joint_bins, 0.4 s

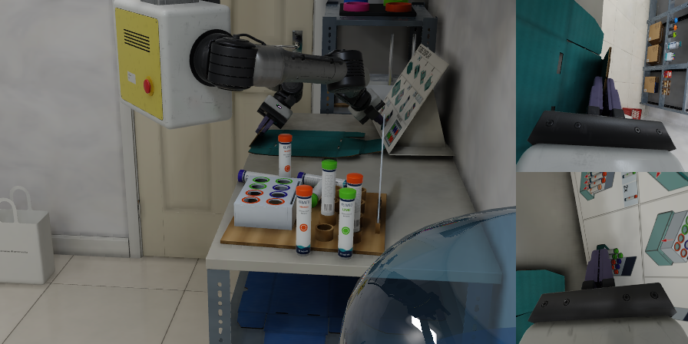R joints 81 -5 -112 49 42 -44 17, 740 68 920, 77 8 -64, 62 -37 70, 0. L joints 74 43 -101 93 123 -94 -74, 391 211 900, -77 -19 -61, -59 57 57, 4. Torso joints 359. Base. Camera -741 -1607 1528, 49 80 -34, 85 -52 0

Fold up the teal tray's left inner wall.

125 127 128 121 130 130 123 14 130 127 130 121 129 121 122 60 128 128 128 128
